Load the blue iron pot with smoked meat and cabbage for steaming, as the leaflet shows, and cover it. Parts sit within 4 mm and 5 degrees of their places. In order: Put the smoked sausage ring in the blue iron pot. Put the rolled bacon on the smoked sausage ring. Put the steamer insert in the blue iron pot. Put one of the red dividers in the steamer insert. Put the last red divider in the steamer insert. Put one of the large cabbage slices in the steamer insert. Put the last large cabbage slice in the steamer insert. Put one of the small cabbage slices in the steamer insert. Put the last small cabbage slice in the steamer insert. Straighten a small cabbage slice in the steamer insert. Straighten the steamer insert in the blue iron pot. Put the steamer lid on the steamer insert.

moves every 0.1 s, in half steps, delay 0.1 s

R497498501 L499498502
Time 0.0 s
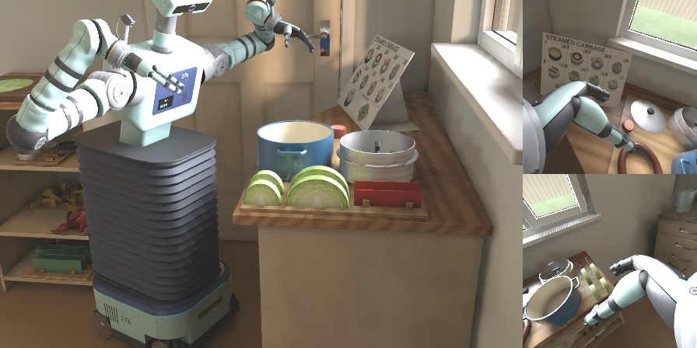C522 R444571579566558548550515415080t513490603i518589604m503590605e354599575 L528576716527559423414479454081t513510603i518411604m503411605e498582803

B502497503
R499496502 B506490510
B512481519
L497496492 B518471528
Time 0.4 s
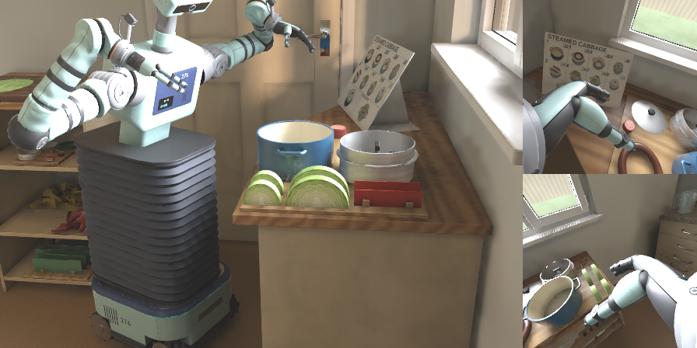C522 R446571577565558549551515415080t513490603i518589604m503590605e356599573 L528576717528558424415478452081t513510603i518411604m503411605e497582802

B524463536
B529456543
B532451548
B535448551
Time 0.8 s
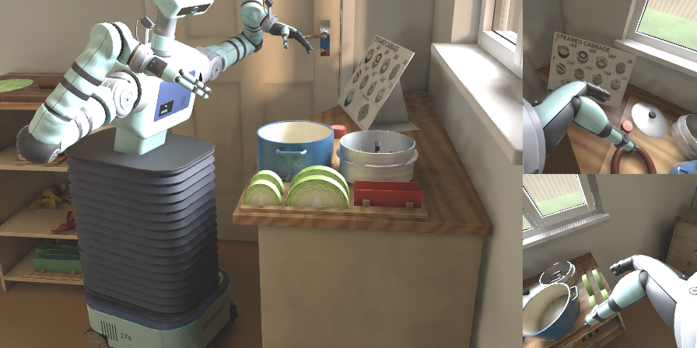C522 R462571562558558557561515422080t513490603i518589604m503590605e370599551 L526576710537559428421479442081t513510603i518411604m503411605e487581794

B536446553
B536446553
B535449551
B532453547
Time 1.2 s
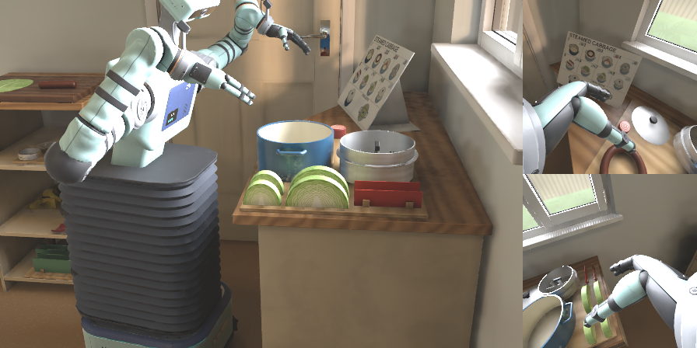C522 R488571544547558567574515434080t513490603i518589604m503590605e404599514 L525576701549559436433479429081t513510603i518411604m503411605e470582775

B527458541
B522465534
B517473526
B511482517
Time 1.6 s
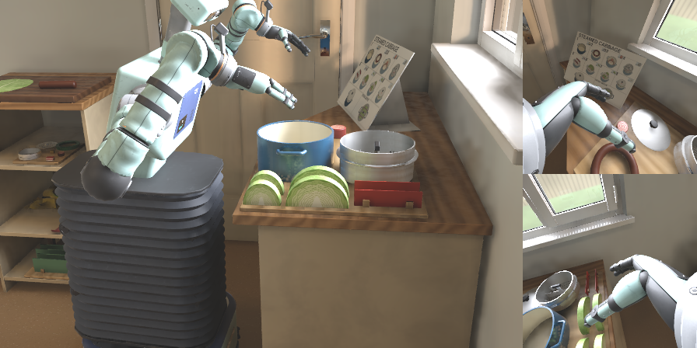C522 R504572537540558571580516442080t513490603i518589604m503590605e421599500 L526576697555559441440479423081t513510603i518411604m503411605e463582766

B505493507
hold
hold
hold
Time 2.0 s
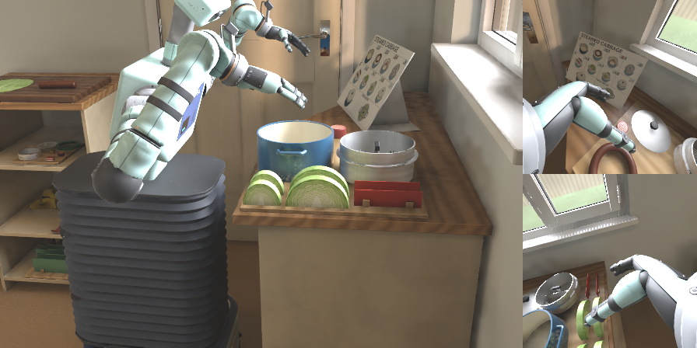C522 R507571536539558572581515444080t513490603i518589604m503590605e427599495 L526576697557559442442479422081t513510603i518411604m503411605e461582762

hold
hold
hold
hold
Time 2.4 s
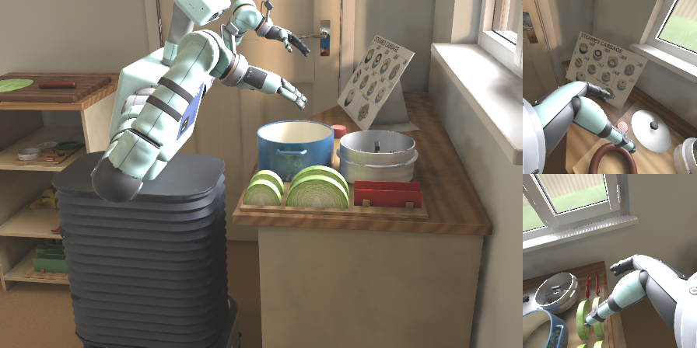C522 R507571536539558572581515444080t513490603i518589604m503590605e427599495 L526576696556559442442479422081t513510603i518411604m503411605e462582762

hold
hold
hold
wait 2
R497498501e495496502 L497498501e495492502
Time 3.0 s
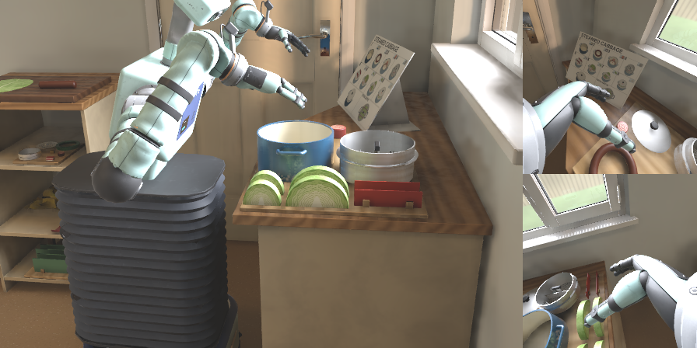C522 R507571536539558572581515444080t513490603i518589604m503590605e427599495 L526576696556559442442479422081t513510603i518411604m503411605e462582762

Le493490501
hold
Re497498501 Le496494500
Le486482502
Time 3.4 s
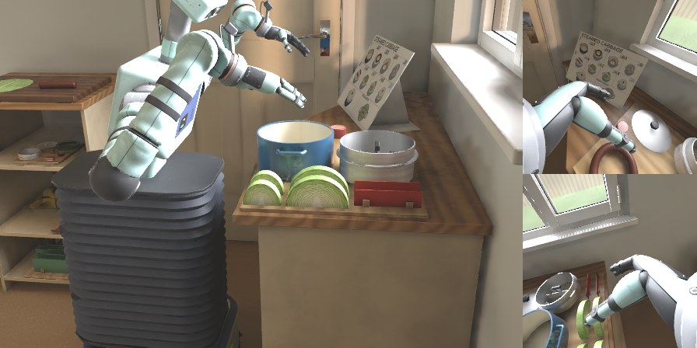C522 R507571536539558572581515444080t513490603i518589604m503590605e426599495 L525576696556559442442479422081t513510603i518411604m503411605e461581763

Le472468503
Le464458501
Le467458500
Le470460499
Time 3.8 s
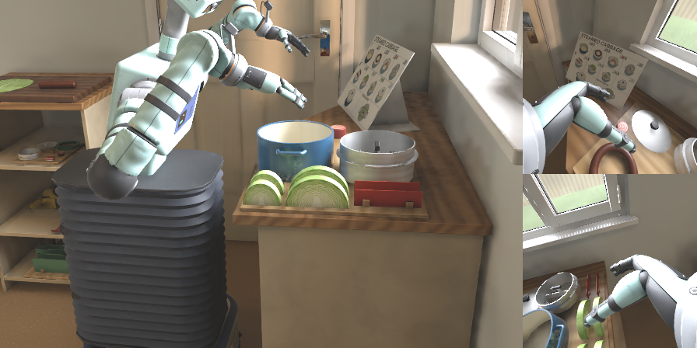C522 R507571536539558572581515444080t513490603i518589604m503590605e425598496 L525576696556559442442479422081t513510603i518411604m503411605e455575763

Le474466499
hold
L499496502e495486498
L499496502
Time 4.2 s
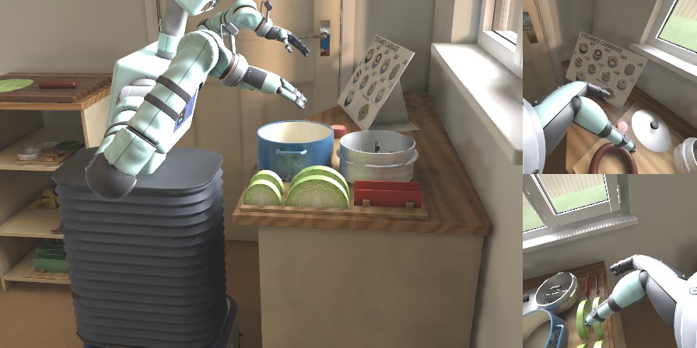C522 R507572536539558572581515444080t513490603i518589604m503590605e425597496 L526576696556559442442479422081t513510603i518411604m503411605e450568763

hold
hold
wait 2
L496498498499500502500
L494502493496502505500
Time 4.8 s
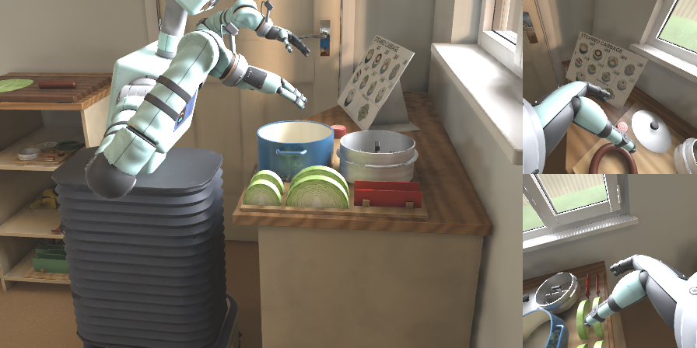C522 R507571536539558572581515444080t513490603i518589604m503590605e424597496 L526576696556559442442479422081t513510603i518411604m503411605e449567763

L493506486490506507500
L489510480487508509500
L486514474483510514500
L481514465476514518500
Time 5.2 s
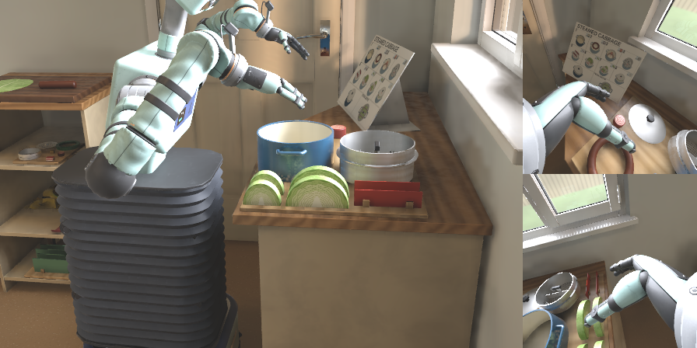C522 R507571536539558572581515444080t513490603i518589604m503590605e424597496 L524578693551558437440471425081t513510603i518411604m503411605e450567763

L477514459472516522500
L473512453466516526500
L468508446460516530500
L463500441455516532500
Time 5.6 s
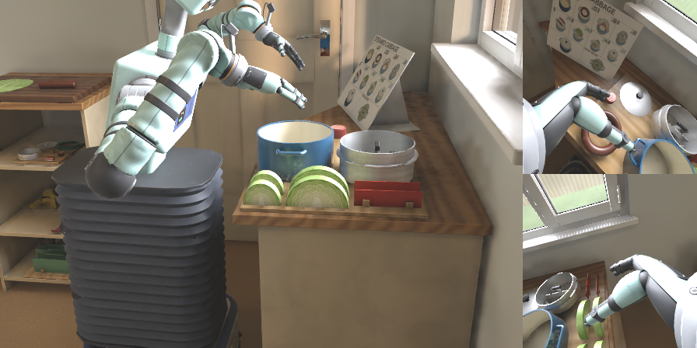C522 R507571536539558572581515444080t513490603i518589604m503590605e424597496 L520581683535550421440447440081t513510603i518411604m503410605e451568763

L459490440448516536500
L459480440444514540500
R497496501 L461466441437510546500
L466452445434506549500
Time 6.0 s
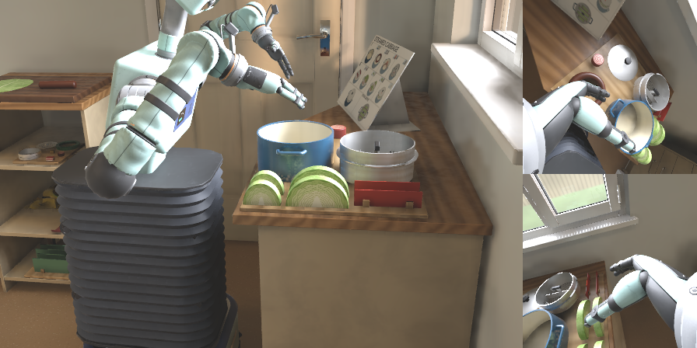C522 R507571536539558572581515444080t513490603i518589604m503590605e424597496 L511579669515523404454416472081t513510603i518411604m503410605e453570763

L473440453429504554500
L483430464427498559500
L500420476425492563500
L520416489424488566500
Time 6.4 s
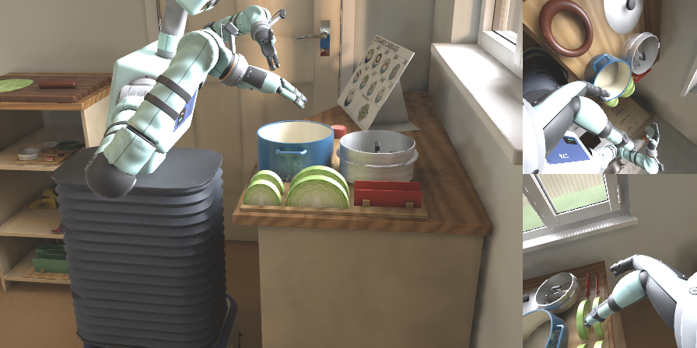C522 R507571536539558572581515444080t513490603i518589604m503590605e424597496 L505566658514478404492403522081t513510603i518411604m503410605e455571763

L542418504425484569500
L563422520426476572500
L583434536429468573500
L598454549433462575500
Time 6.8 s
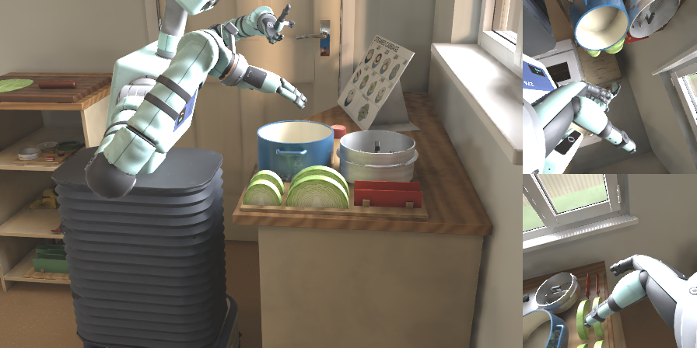C522 R507571536539558572581515443080t513490603i518589604m503590605e424597496 L516547659547445431530436571081t513510603i518411604m503410605e459573763

L609480559437458579500
L609508565446456581500e522504495
L600536565456454583500e525504494
L583562560465456587500e526500492
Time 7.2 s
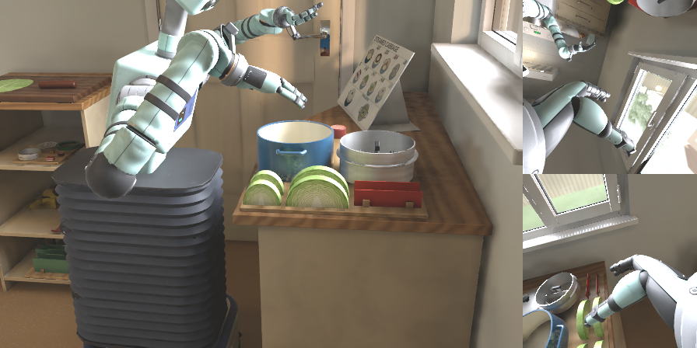C522 R507571536539558572581515443080t513490603i518589604m503590605e424597496 L540543672590465474525493597081t513510603i518411604m503410605e463574762

L560582552473462589500e523498493
L536594543482466588500e523496493
L511596534489472587500e524494491
L487594525494478585500e519486491
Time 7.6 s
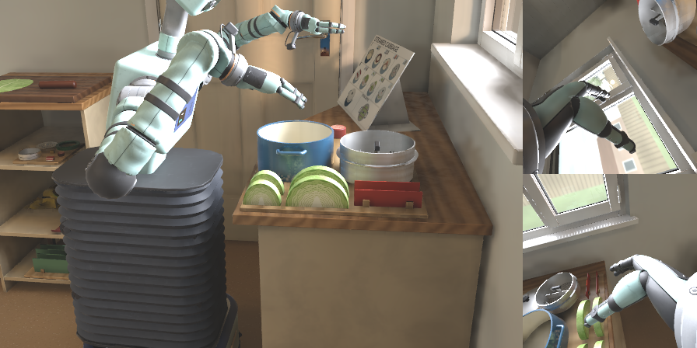C522 R507571536539558572581515443080t513490603i518589604m503590605e425597496 L555563684596526504490520598081t513510603i518411604m503410605e468575760

L468586516498484581500e519486491
L453572512503490576500e517484492
L443560509505496571500e515482491
L438546507506502564500e512482492
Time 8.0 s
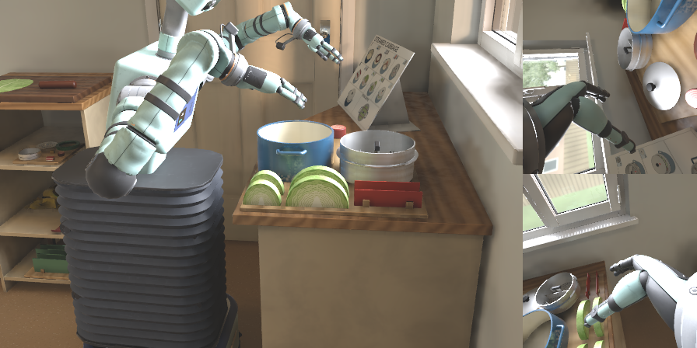C522 R507571536539558572581515443080t513490603i518589604m503590605e425597496 L549584688563576514469508595081t513510603i518411604m503410605e472574759

L436534506507506558500e514490493
L437522509508508550500e515492491
L441512508509508544500e511492494
L448506507507510538500e511494494
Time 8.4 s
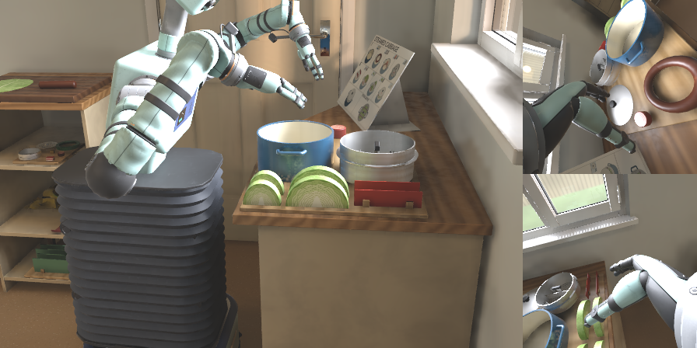C522 R507571536539558572581515443080t513490603i518589604m503590605e424597496 L535593689526595518473490596081t513510603i518411604m503410605e475571757

L455500508506510531500e511500496
L462498507504508526500
L471496506504508520500
L477496507502506514500
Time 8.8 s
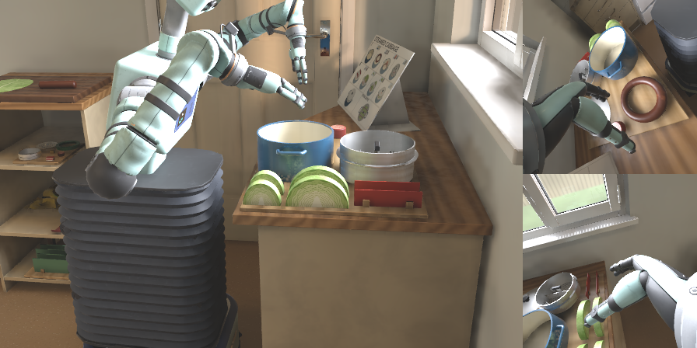C522 R507571536539558572581515444080t513490603i518589604m503590605e425597496 L524594691504598521483480596081t513510603i518411604m503410605e476569756

L485496504500504509500
L492498503500502504500
hold
hold
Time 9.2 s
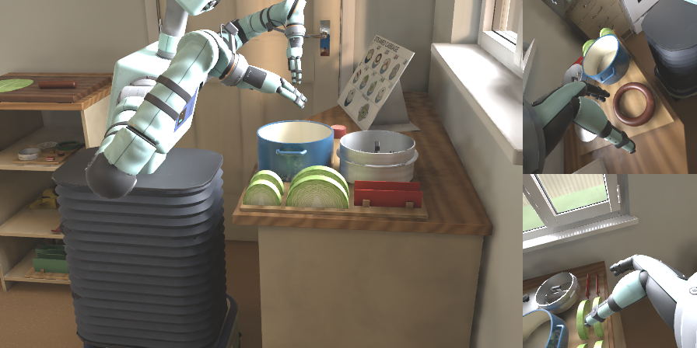C522 R507571536539558572581515444080t513490603i518589604m503590605e425597496 L521594692497597522488478597081t513510603i518411604m503410605e476568756

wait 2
L497496501
L495496502
L495496502
hold
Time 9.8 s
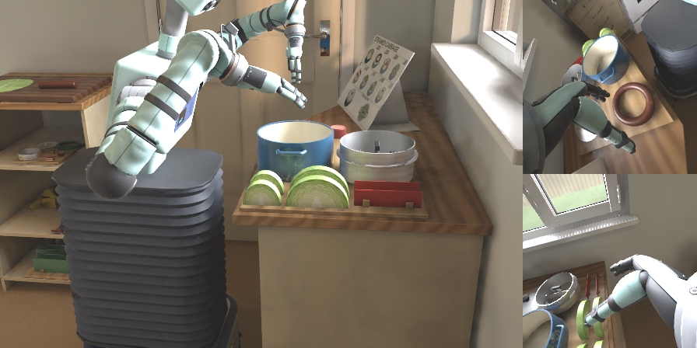C522 R507571536539558572581515444080t513490603i518589604m503590605e425597496 L521594692497597522488478597081t513510603i518411604m503410605e476568756

hold
hold
L497510501t500495501i500505501m500506500
L497526501t500489501i500511501m500511500
L497548503t500489501i500513501m500512500e498524505
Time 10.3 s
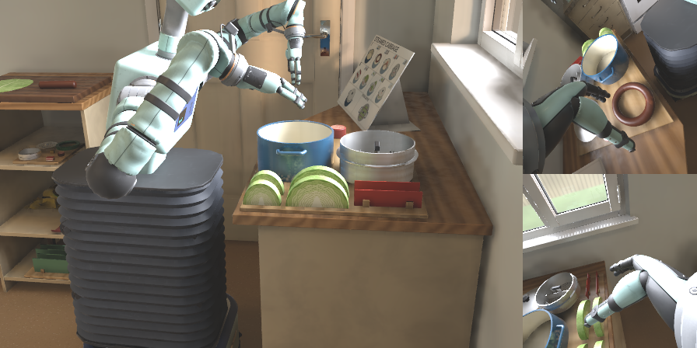C522 R507571536539558572581515444080t513490603i518589604m503590605e425597496 L521595691497597522488478597081t513507604i518415605m503414605e475568756

L497568503t500488500i500511500m500512500e497534507
L497580501t500489500i500511500m500512500
L497584501t500489500i500510500m500511500
L497582501t500489500i500506500m500504500
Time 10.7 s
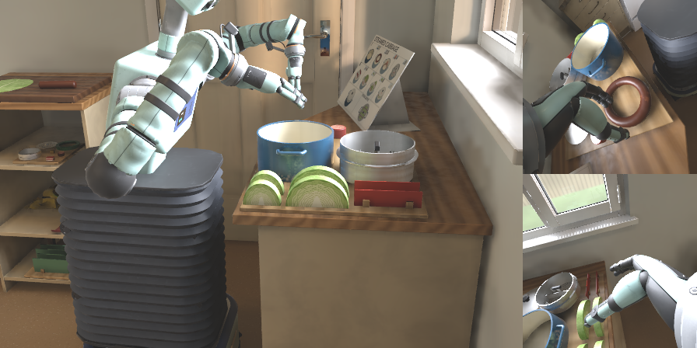C522 R507571536539558572581515444080t513490603i518589604m503590605e424597496 L521611692497597522488478597050t513493605i518430606m503430605e474574758

L497574501t500499500i500501500m500501500
L497554501t500499500i500503500m500502500
L497532501t501484497i500513498m500508499
L497514501t500499500i500501500m500502500
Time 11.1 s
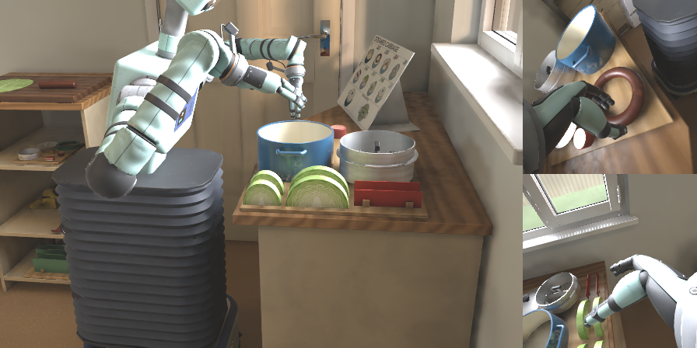C522 R507571536539558572581515444080t513490603i518589604m503590605e424597496 L521626692497597522488478597040t513487605i518436606m504434605e474584759

hold
hold
hold
L497508501
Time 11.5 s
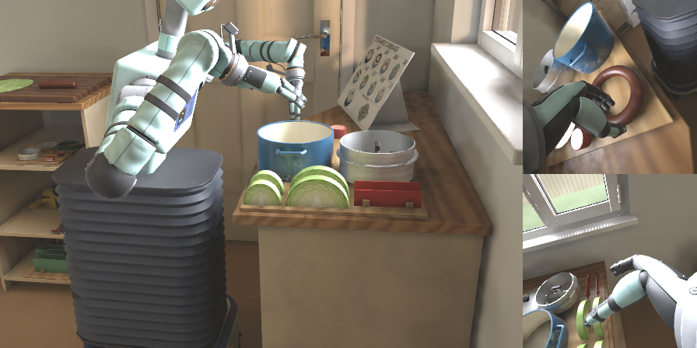C522 R507571536539558572581515444080t513490603i518589604m503590605e424597496 L521627692497597522488478597038t513486605i518436606m503435605e474585759

L495522502
L495536502e498534499
L497544503e499542497
L497538501
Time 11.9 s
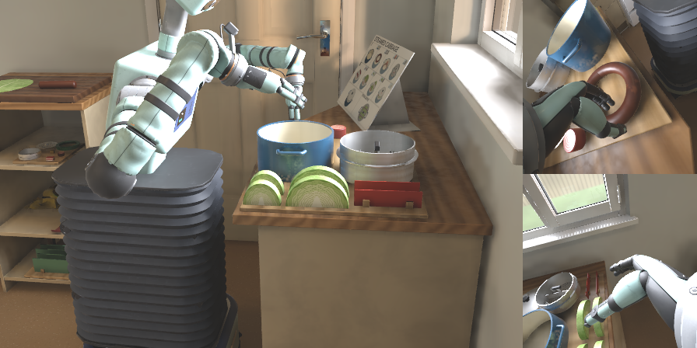C522 R507571536539558572581515444080t513490603i518589604m503590605e424597496 L520634692497598522488478597039t513486605i518435606m503435605e473589759

L497526501
L497516501
L497508501
L498502499
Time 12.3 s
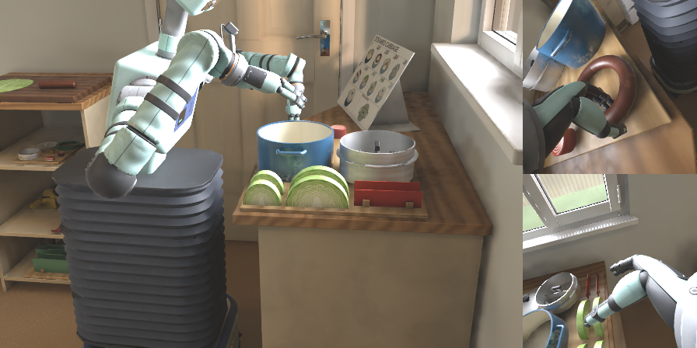C522 R507571536539558572581515444080t513490603i518589604m503590605e425597496 L520640692497597522488478597039t513486605i518435606m503435605e472594759

hold
L497498501
hold
Lt500497500i500503500m500503500
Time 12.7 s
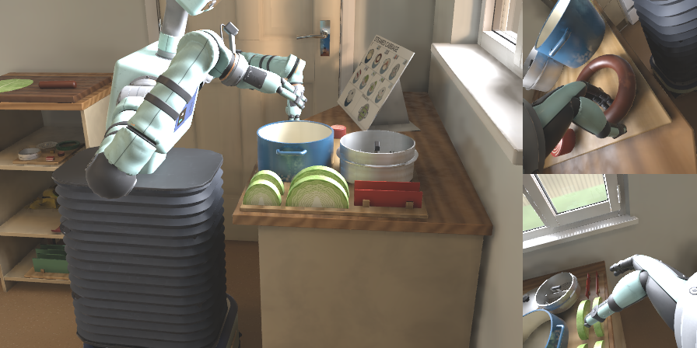C522 R507571536539558572581515444080t513490603i518589604m503590605e425597496 L520640692497597522488478597039t513486605i518435606m503435605e472595759

Lt500495500i500506500m500505500
Li500506500m500505500
Lt500495500i500506500m500505500
Lt500495500i500500499m500499500
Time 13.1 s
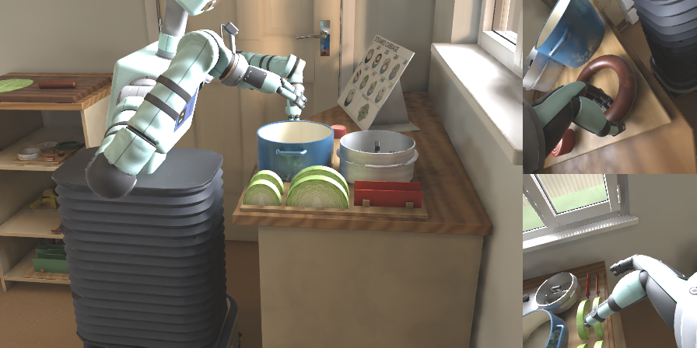C522 R507571536539558572581515444080t513490603i518589604m503590605e425597496 L520640692497597522488478597030t513482605i518440606m503439605e472595759

Lt500498500
Lt501491498i500508498m500504499
Lt501481494i499516497m500509498
Lt502474490i499520494m500511496
Lm500509497
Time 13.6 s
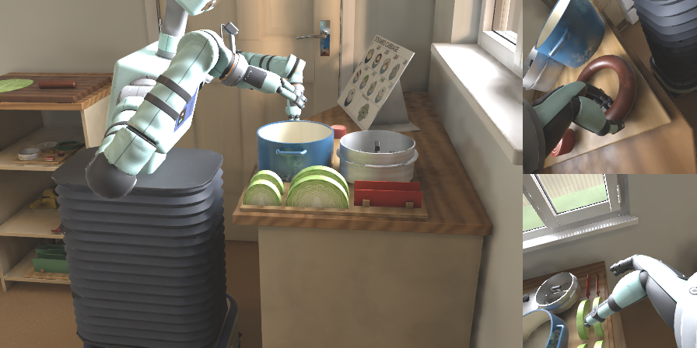C522 R507571536539558572581515444080t513490603i518589604m503590605e425597496 L520640692497597522488478597025t513479604i517443605m503441605e472595759

Lt503473490i500519494m500509497
hold
hold
L497492501
L497484501
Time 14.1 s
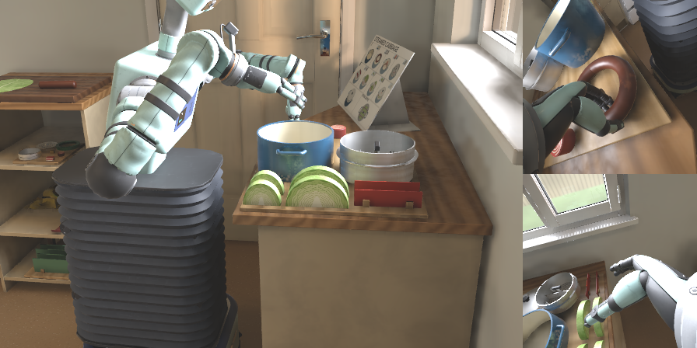C522 R507571536539558572581515444080t513490603i518589604m503590605e425597496 L520640692497598522488478597023t513479604i519443606m503442605e472595759

L497468501
L500450500
L500426500
L498404499t503476491i498520492m501511496
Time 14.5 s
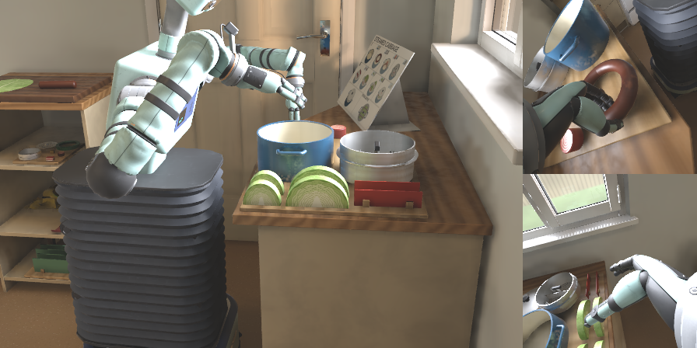C522 R507571536539558572581515444080t513490603i518589604m503590605e425597496 L520632692497597522488477597023t513477604i519442606m503441606e473590759

L497396497e509442495
L496400489e513454491
L495424467e536476483
L495452443e561510473
